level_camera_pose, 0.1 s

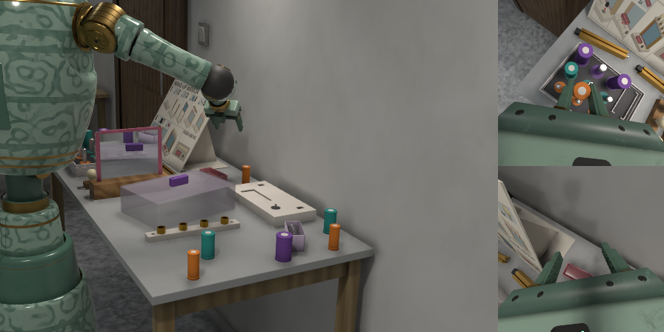R -53 455 1996, 21 74 64, 95 -1 -30, 73. L -597 473 2136, 36 82 44, 79 -2 -61, 27. Base. Camera 634, 1 28 96, 100 -3 0
R487614749521574564595499470073 L351618784536582544579498439027 B500500500

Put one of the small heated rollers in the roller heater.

L344620790533582547583499444020
